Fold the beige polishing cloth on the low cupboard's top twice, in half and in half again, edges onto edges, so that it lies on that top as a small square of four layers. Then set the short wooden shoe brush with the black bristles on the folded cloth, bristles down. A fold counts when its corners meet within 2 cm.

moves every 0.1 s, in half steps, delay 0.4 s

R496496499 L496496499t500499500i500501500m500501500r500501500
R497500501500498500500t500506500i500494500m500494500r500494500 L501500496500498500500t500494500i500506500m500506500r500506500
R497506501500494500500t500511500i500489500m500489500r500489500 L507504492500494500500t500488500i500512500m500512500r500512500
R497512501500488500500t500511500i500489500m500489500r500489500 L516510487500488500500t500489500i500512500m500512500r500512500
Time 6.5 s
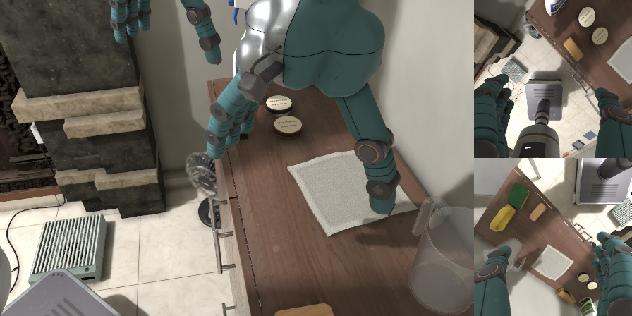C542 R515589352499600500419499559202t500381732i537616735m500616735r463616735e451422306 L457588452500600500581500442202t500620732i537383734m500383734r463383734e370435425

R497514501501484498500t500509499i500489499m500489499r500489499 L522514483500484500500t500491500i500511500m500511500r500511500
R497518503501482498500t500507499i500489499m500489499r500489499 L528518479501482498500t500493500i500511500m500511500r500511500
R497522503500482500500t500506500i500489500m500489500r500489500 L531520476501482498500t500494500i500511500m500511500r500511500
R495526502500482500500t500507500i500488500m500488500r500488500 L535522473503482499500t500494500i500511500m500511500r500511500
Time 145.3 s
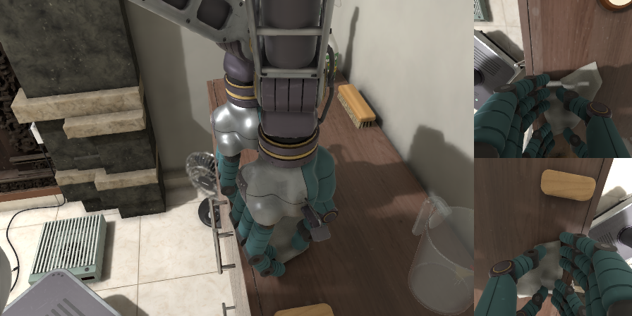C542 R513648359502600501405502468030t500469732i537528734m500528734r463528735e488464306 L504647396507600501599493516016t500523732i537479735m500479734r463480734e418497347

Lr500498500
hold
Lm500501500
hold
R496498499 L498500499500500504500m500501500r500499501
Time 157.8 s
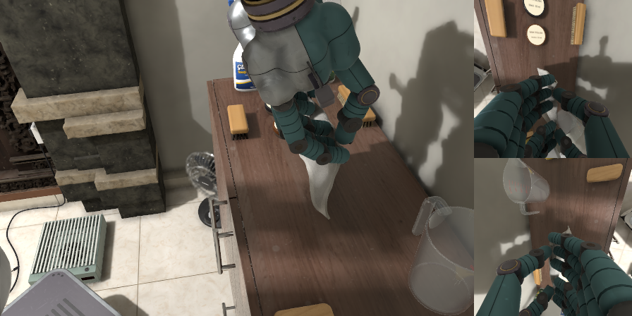C542 R533599377539592507409540486002t500482732i537501733m500512736r463505733e463432311 L527598414540591507590460514002t500515730i537492733m500485734r463488733e409467355

hold
L496496499501500498500
hold
hold
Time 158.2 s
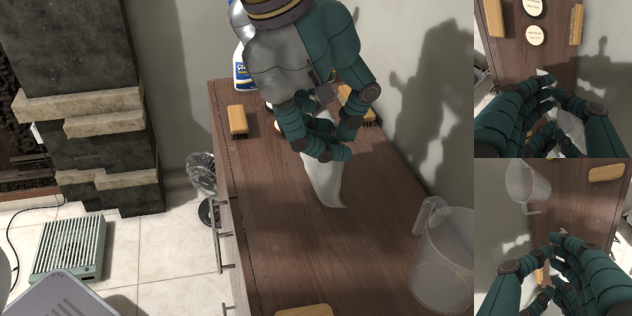C542 R533599377540591507410541486002t500482732i537501733m500512736r463505733e463431311 L527598414540591507590460514002t500515730i537492733m500485734r463488733e408466355

R496496499
hold
R496496499
hold
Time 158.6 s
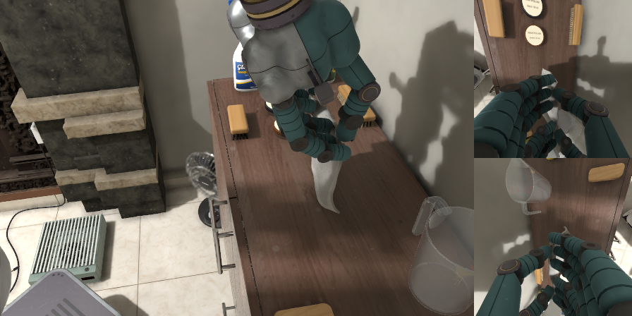C542 R533599377540591507410541486002t500482732i537501733m500512736r463505733e463431311 L527598414540591507590459514002t500515730i537492733m500485734r463488733e408466354

hold
hold
hold
hold
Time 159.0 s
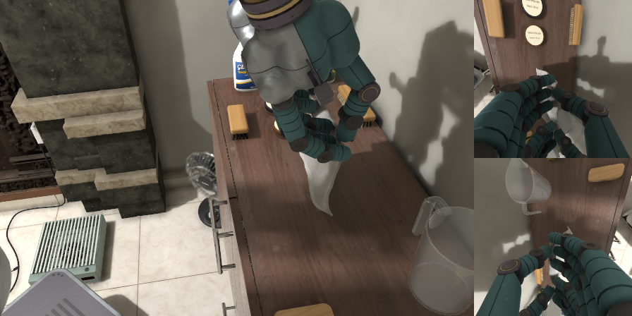C542 R533599377540591507410541486002t500482732i537501733m500512736r463505733e463431311 L527598414540591507590459514002t500515730i537492733m500485734r463488733e408466354

hold
hold
hold
hold
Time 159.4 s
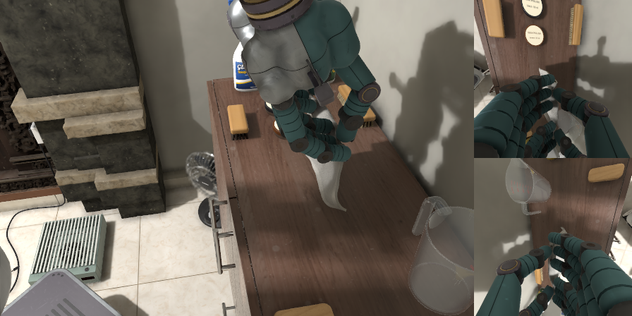C542 R533599377540591507410541486002t500482732i537501733m500512736r463505733e463431311 L527598414540591507590459514002t500515730i537492733m500485734r463488733e408466354

hold
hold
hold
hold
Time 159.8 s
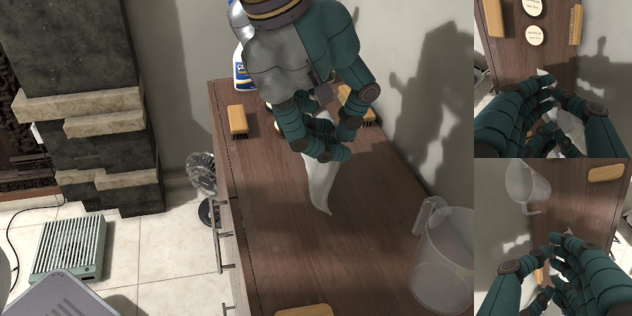C542 R533599377540591507410541486002t500482732i537501733m500512736r463505733e463431311 L527598414540591507590459514002t500515730i537492733m500485734r463488733e408466354

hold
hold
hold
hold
